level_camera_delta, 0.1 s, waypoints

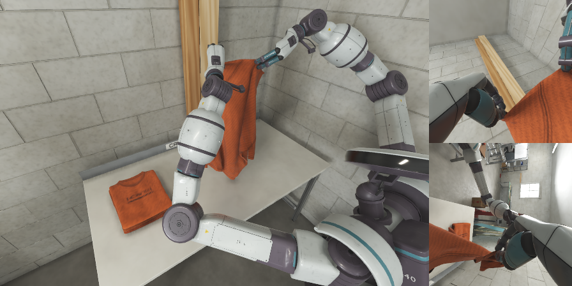R 206 248 896, -74 59 32, -39 1 -92, 0, tips 23 54 151, 31 70 154, 6 67 153. L 3 239 894, -12 34 93, 5 94 -33, 0, tips 22 -53 151, 29 -68 154, 6 -67 153. Base. Camera 1004, 1 61 79, 100 -2 0

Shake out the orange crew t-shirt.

R500500499500500501500t501516493i498486494m500495497 L501499500501500500500t503483493i500513495m500505498 B500501500
